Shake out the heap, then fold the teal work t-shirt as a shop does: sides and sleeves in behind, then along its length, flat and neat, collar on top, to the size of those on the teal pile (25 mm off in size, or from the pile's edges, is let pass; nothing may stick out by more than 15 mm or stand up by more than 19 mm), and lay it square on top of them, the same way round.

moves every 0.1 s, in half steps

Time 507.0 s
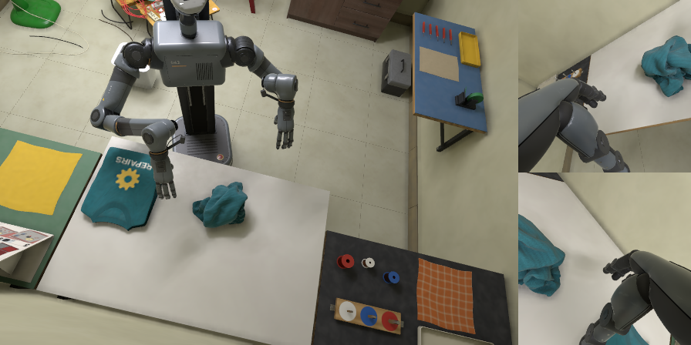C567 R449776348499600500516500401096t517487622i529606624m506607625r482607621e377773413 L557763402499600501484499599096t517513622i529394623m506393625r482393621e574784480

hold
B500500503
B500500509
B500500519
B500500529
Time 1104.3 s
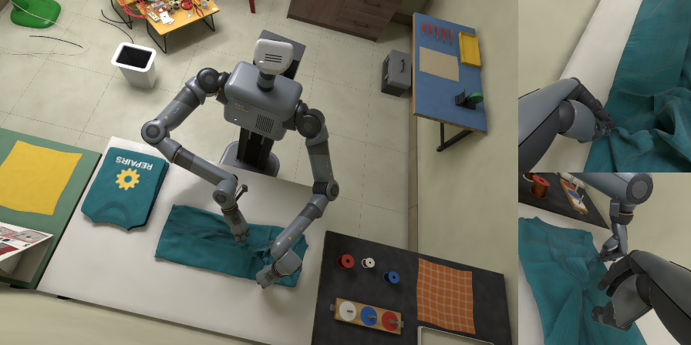C567 R521801307505599491549490413026t517525623i525568625m506568624r486568621e435753388 L549822266514598511578483560000t514456623i524452624m506447625r487452621e610778348

L501504502
L504506502498504504500
L506508503498504504500
L506506503498504504500
hold
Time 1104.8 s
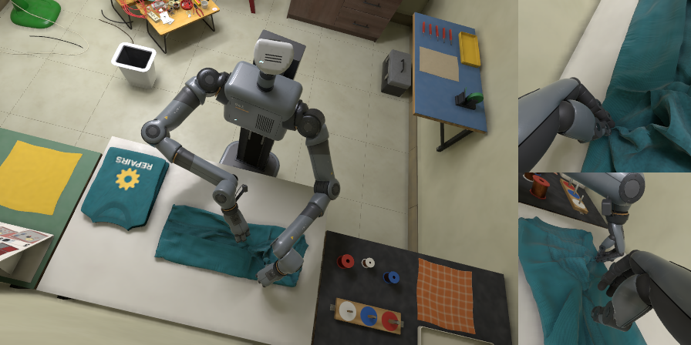C567 R521801307505599491549490413026t517525623i525568625m506568624r486568621e435753388 L550824266511599508581486557000t514456623i524452624m506447625r487452621e612779349

L501502502
hold
L500500500
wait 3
L500498500t509462478i498520489m500513493r500499500
Lt506481490i500506496m500503496r499492500
L499498498t503508499i501489501m500490499r499486501
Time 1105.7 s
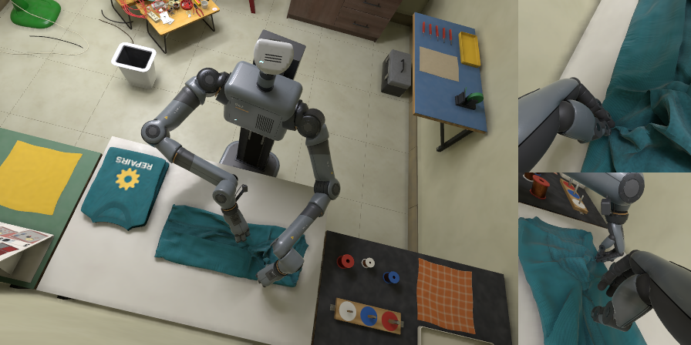C567 R521801307505599491549490413026t517525623i525568625m506568624r486568621e435753388 L550824266511599508581486557000t513456623i524452624m506447625r487451621e612779349

Lt503520501i501486500m500486500r499485500
Lt504521501i502480500m500487500r499491499
Li501486500m500493500r499492499
L499500498t500504500i501494500m500498500
hold
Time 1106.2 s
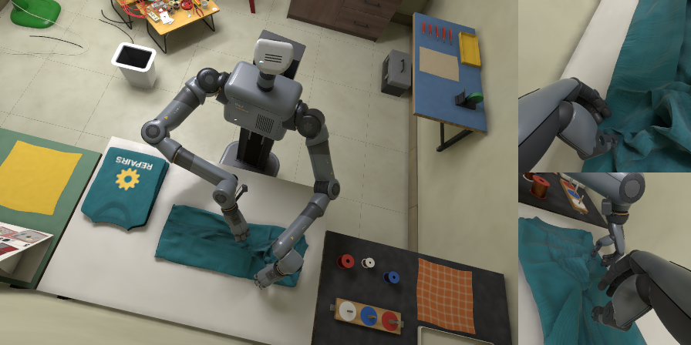C567 R521801307505599491549490413026t517525623i525568625m506568624r486568621e435753388 L549824266511599508581486557028t517476623i526431624m506431624r486434621e612779349

Lt500499500
L498500501t500499500
Lt500498500i500499500r500502500
Lt500493499i500502500m500501500r500504500
Lt501488497i500505499m500503499
Lt501486497i499507499m500504499
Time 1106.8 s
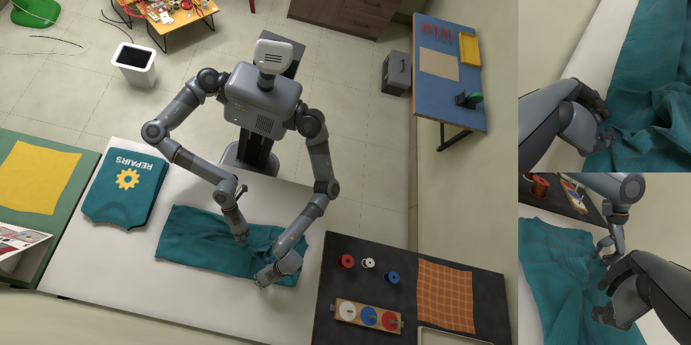C567 R521801307505599491549490413026t517525623i525568625m506568624r486568621e435753388 L549824266511599508581486557016t517466622i525434624m506433624r486435621e611779349

Lt501493498i500504499r500502500
Lt500500501i500501500r500502500
L499492498t499513503i500495501m500497501r500496500
L499480498
L499476498i500496501
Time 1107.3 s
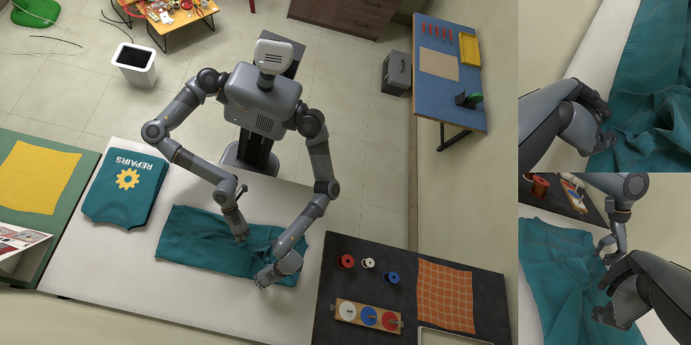C567 R521801307505599491549490413026t517525623i525568625m506568624r486568621e435753388 L549821265511599508581486557023t517472623i525433624m506433624r486432621e611779349

L500486500
hold
hold
L503480501
L507458505
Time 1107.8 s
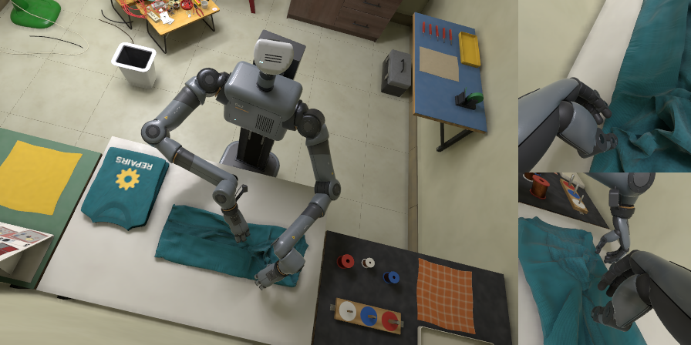C567 R521801307505599491549490413026t517525623i525568625m506568624r486568621e435753388 L549819265511599508581486557026t517474624i525432625m506432624r486432621e612778348

L515446510497496502500
L522448518494492506500
L531452526493486508500
L539458535492482509500
L545462543490482510500
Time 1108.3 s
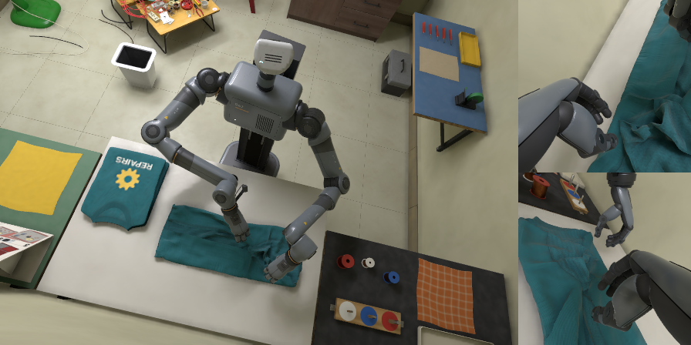C567 R521801307505599491549490413026t517525623i525568625m506568624r486568621e435753388 L556805271505600503575494566026t517474624i525432625m506432624r486432621e623777355

L553468552489482513500
L561476562489480513500
L564484567490482510500
L553490557492486507500
L537496541496490505500
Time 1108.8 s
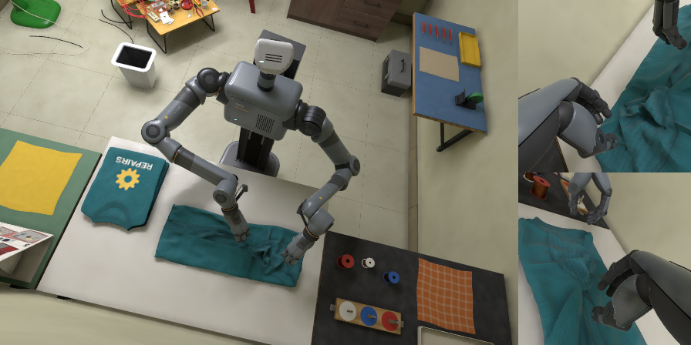C567 R522801307505599491549490413026t517525623i525568625m506568624r486568621e435753387 L572798286495600492563509577026t517474624i525432625m506432624r486432621e639781377

L519500521
L506502506
hold
hold
hold
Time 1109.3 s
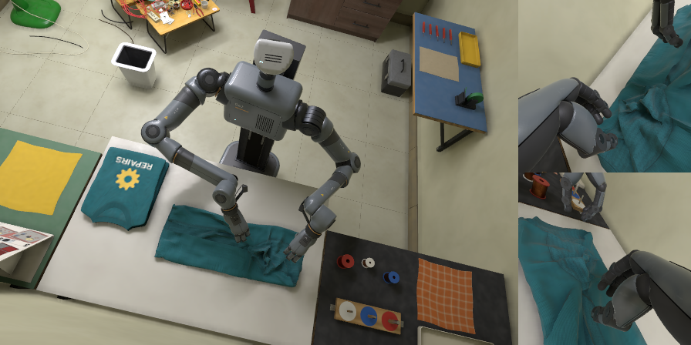C567 R521801307505599491549490413026t517525623i525568625m506568624r486568621e435753388 L574799289494599492561510579026t517474624i525432625m506432624r486432621e641782381

R514500492500494500500t500497500i500503500m500503500r500503500 L504500500500498500500
R526500481501488502500t500491500i501508500m500509500r499509500 L509500499
R539502471501482502500t500490500i501510500m500510500r499510500 L515498498500498500500
R547506466504478502500 L520498498500496500500
R549508465504476502500 L521498500501496502500
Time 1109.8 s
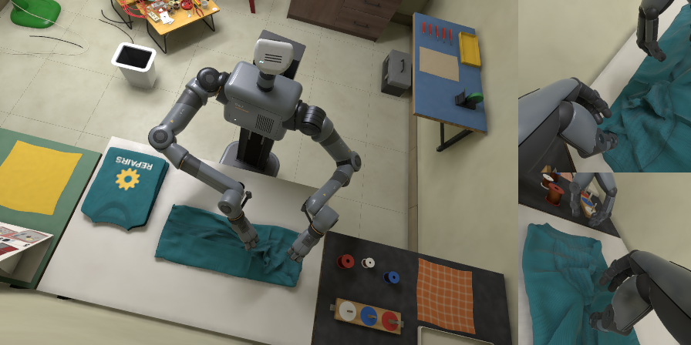C567 R531802300504600494562493422046t517516623i526578625m506578624r485578621e443751381 L578798289494599492559510580026t517474624i525432625m506432624r486432621e641781382

R546510467501474502500 L518496499501496502500
R542512469501474502500 L516496500500496500500
R539514468503478501500 L516498500500496500500
R540522470501486502500 L519498501500496500500
R539534471500494500500 L519496501500494500500
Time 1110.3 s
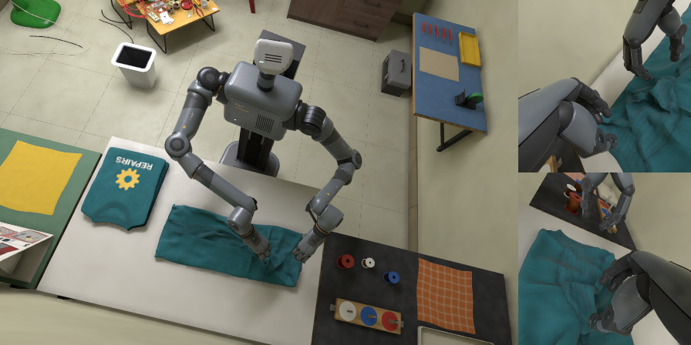C567 R542807292504600497576495435047t517515623i526579625m506579624r485579621e458749373 L583797288494599491555511583026t517474624i525432625m506432624r486432621e642781385

R529546479 L513496499500494500500
R515552487e532518495 L509498499
R505544493498500501500 L504500500
R501530497
R500518500
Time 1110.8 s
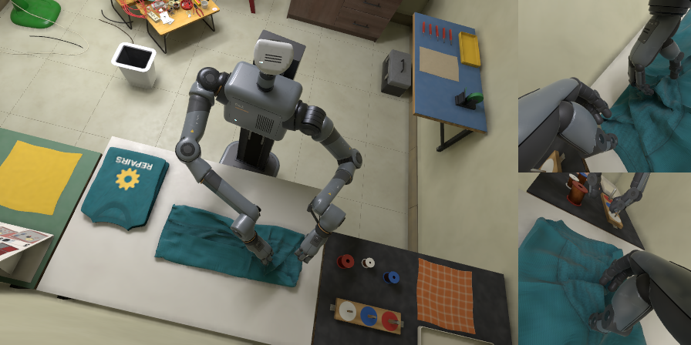C567 R546818289504600497576495435047t517515623i526579625m506579624r485579621e467754372 L584797288494599491554510584026t517474624i525432625m506432624r486432621e643781385

hold
hold
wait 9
Rt500505500i500496500m500497500r500496500
R498500501t500506500i500495500m500496500r500495500
R498500504i500495500m500496500r500495500
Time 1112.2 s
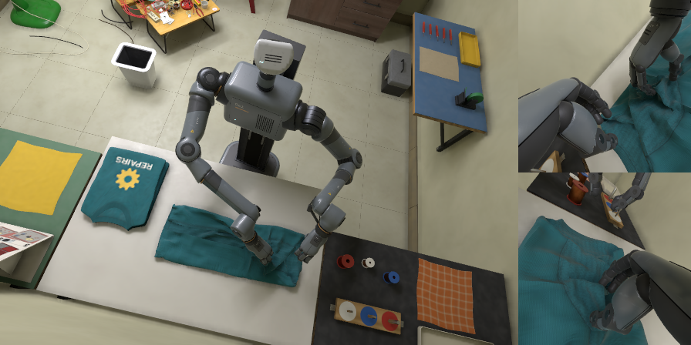C567 R545818289504600497576495435039t517520623i526575625m506575624r485575621e467754372 L584797288494599491554510584026t517474624i525432625m506432624r486432621e643781385

R498500504t500504500i500495500m500496500r500495500
Rt500503500i500495500m500496500r500495500
R497500502t500503500i500495500m500496500r500494500
Rt500503500i500495500m500496500r500494500
R497500502t500503500i500495500m500496500r501494500
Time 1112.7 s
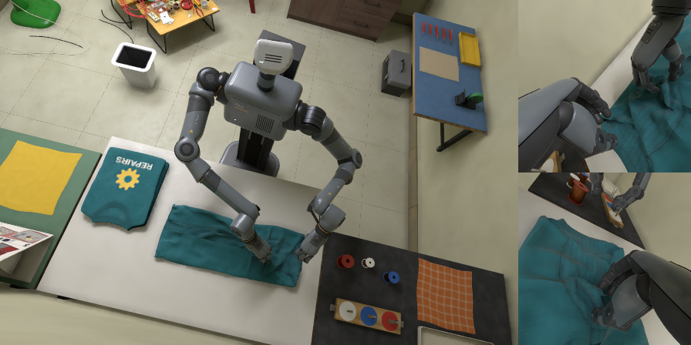C567 R545819289504600497576495435028t517524623i525567625m506569624r486566621e466755372 L584797288494599491554510584026t517474624i525432625m506432624r486432621e643781385

Rt500504500i500495500m500496500r501494500
R497498502t500504500i500495500m500496500r501494500
Rt500504500i500495500m500496500r501494500
R499500503t500504500i500495500m500496500r501494500
R499500503t500504500i500495500m500496500r501494500
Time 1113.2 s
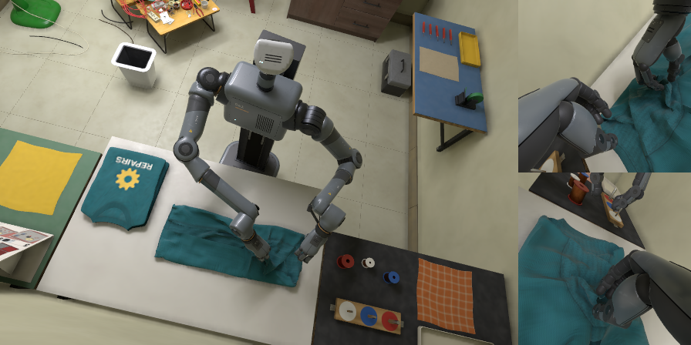C567 R544818290504600497576495435015t517530624i525560625m506563624r487557621e465754372 L584797288494599491554510584026t517474624i525432625m506432624r486432621e643781385

R497500502t500504500i500495500m500496500r501494500
Rt500504500i500495500m500496500r501494499
R499500503t500505500i499494500m500496500r501494499
Rt500505500i499494500m500496500
R498500501t500505500i499494499m500496500
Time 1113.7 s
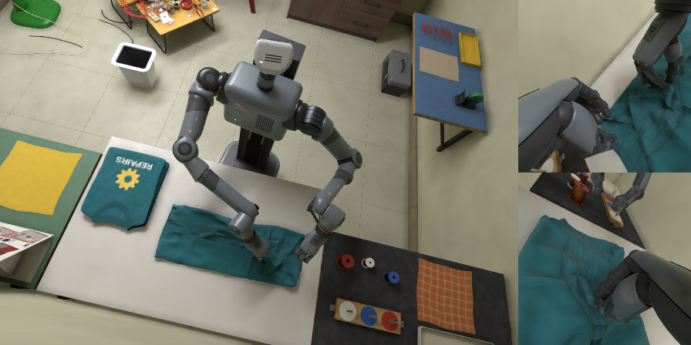C567 R544818290504600497576495435001t517537624i524552625m506557624r487548621e464755372 L584797288494599491554510584026t517474624i525432625m506432624r486432621e643781385

Rt500505500m500496500
Rt500505500i500497499m500496500
Rt500506500m500496500
Rt500507499m500495500
Rt500507499m500495500
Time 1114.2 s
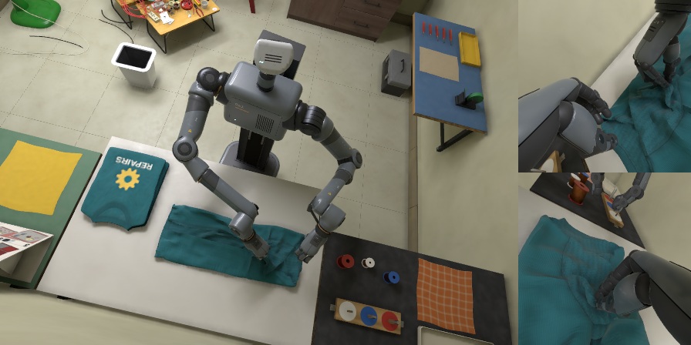C567 R544819290504600497576495435000t516540625i524551625m506551625r487548621e464755372 L584797288494599491554510584026t517474624i525432625m506432624r486432621e643781385

Rt502512496i499493498m500498499
R498500501t504528488i499484493m500494496
R494500501t507540477i498475487m500489493
R488502503t508542475i498474486m500488493
R482502505
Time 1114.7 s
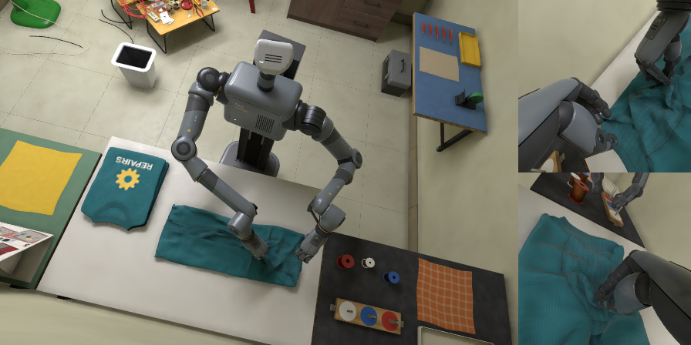C567 R542819291504600497576495435000t514545623i524549624m506551625r487548621e463755373 L584797288494599491554510584026t517474624i525432625m506432624r486432621e643781385

R479502507
R480504505i498476487
R481502504
R489502504
R492500502
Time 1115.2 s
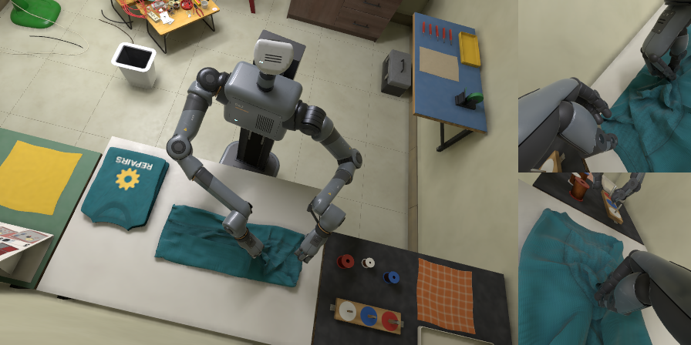C567 R538819292504600497576495435000t514545623i524549624m506551625r487548621e459755374 L584797288494599491554510584026t517474624i525432625m506432624r486432621e643781385

hold
Rt503496500i500503500m500501500r500503500
hold
Rt503499499i500501500
Rt503516493i499491496m500496498
Rt502509497i500495498m500498499
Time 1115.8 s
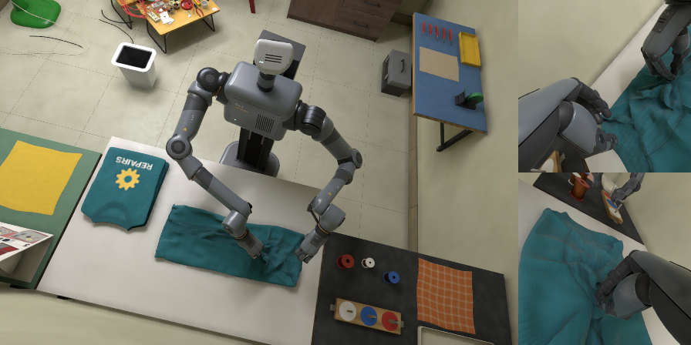C567 R537819292504600497576495435000t516544622i524552625m506551624r487551621e458755374 L584797288494599491554510584026t517474624i525432625m506432624r486432621e643781385

Rt501502499i500498499m500499500
hold
Ri500498500
Rt501502499
R498498501 L501504506
R496496505500502500500 L500514516502498499500
